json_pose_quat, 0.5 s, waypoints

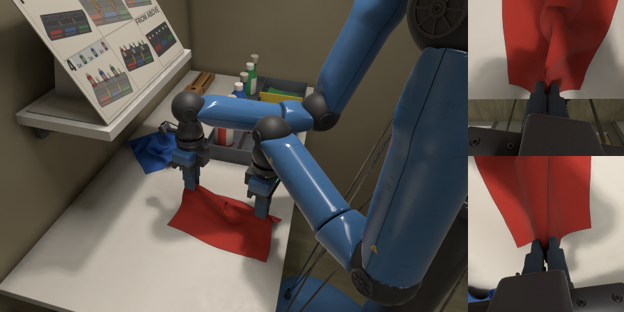R 466 -40 92, 0 2 -100, 23 97 2, 10. L 270 8 92, 1 2 -100, -22 -98 -2, 6. Base. Camera 215 583 704, 17 -77 -62, -97 -24 3
{"right": {"position": [0.466, -0.040, 0.092], "rotation": [0.001, 0.116, 0.993, 0.010], "gripper": 0.010}, "left": {"position": [0.270, 0.008, 0.092], "rotation": [0.008, -0.994, 0.111, -0.003], "gripper": 0.006}, "base": [0.000, 0.000, 0.000]}

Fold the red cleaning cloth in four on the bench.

{"right": {"position": [0.472, -0.073, 0.138], "rotation": [0.015, 0.275, 0.960, 0.043], "gripper": 0.008}, "left": {"position": [0.286, 0.042, 0.138], "rotation": [0.046, -0.961, 0.274, -0.013]}}
